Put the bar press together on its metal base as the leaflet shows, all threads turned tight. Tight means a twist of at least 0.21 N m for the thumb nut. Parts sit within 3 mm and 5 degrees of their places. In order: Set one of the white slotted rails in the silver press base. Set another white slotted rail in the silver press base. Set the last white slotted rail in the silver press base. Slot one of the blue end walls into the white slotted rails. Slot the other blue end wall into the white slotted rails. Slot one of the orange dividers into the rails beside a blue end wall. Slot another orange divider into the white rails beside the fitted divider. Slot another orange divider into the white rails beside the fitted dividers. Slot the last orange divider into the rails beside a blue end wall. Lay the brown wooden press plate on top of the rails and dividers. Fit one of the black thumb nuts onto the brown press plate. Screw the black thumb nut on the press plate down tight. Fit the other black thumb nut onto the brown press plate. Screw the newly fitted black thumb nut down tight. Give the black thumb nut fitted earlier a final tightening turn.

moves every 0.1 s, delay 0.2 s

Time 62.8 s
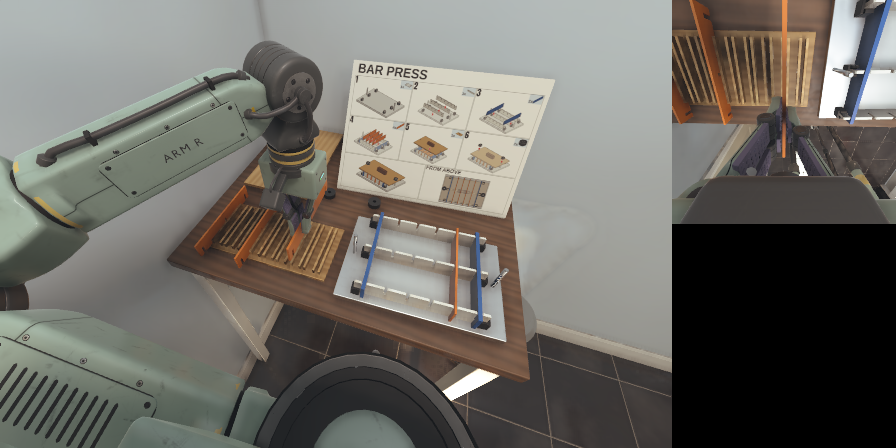C549 R490595329499600500595501469003e423547274 E514550

R556500484e523490540
R557500484e526499548
R557501484499499499500e531508555
R556501485e537503552
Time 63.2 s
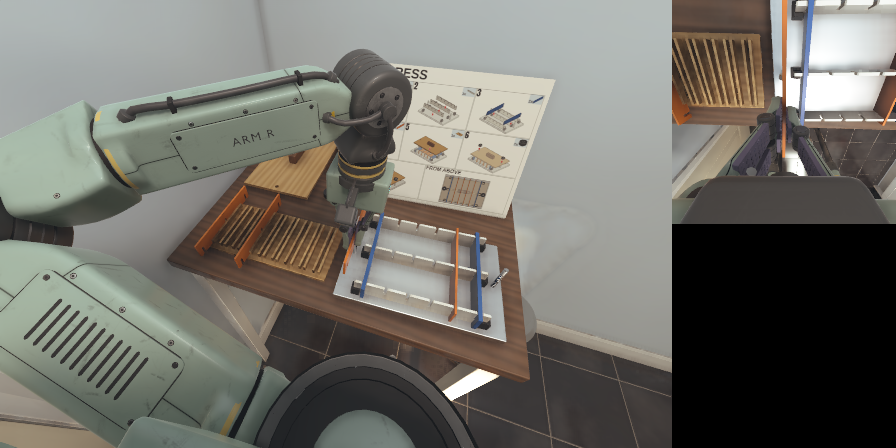C549 R513595323499600501595501470003e432542291 E514550

R557503484e543505552
R553507485e545501544
R537517489
R520524495
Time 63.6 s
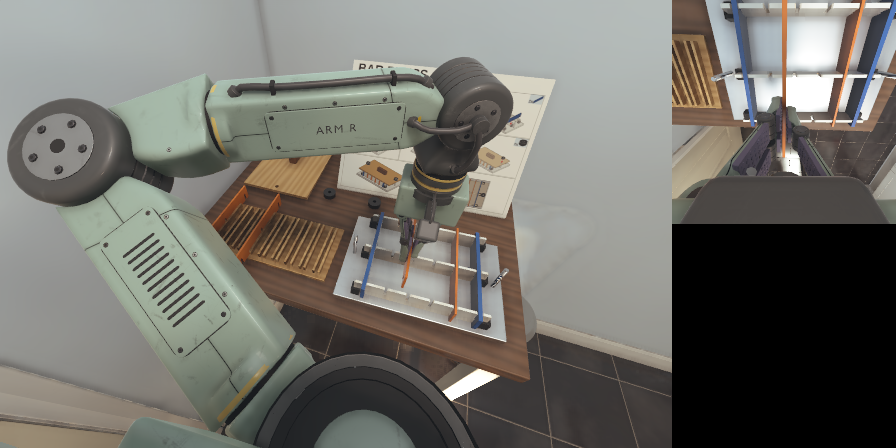C549 R534596317499600500596501471003e445543308 E514550

R507519498
R502507500
hold
hold
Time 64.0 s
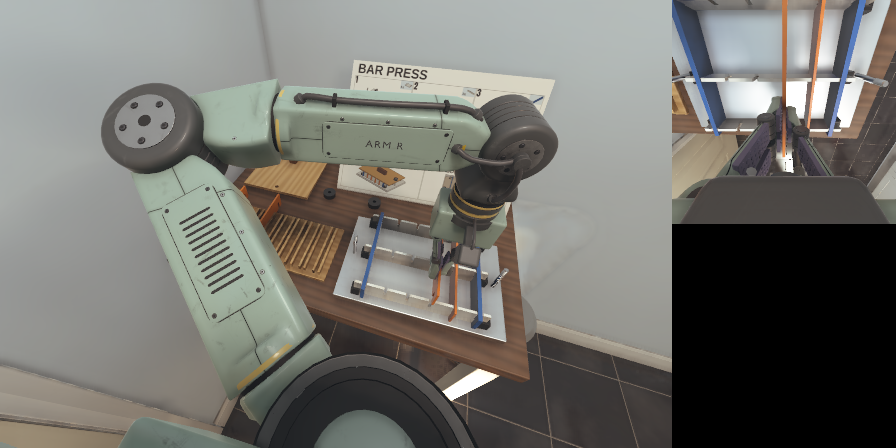C549 R545604314500600499596500471003e455545316 E514550

R500504500500499500500
R500507500
R500511500
R500513500
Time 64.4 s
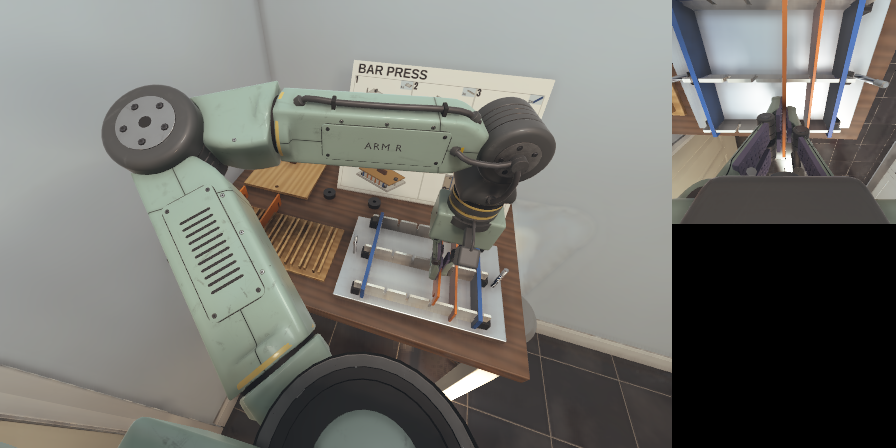C549 R545604314500600499596500471003e455545316 E514550

R500515500
R500514500
R500514500
R500513500
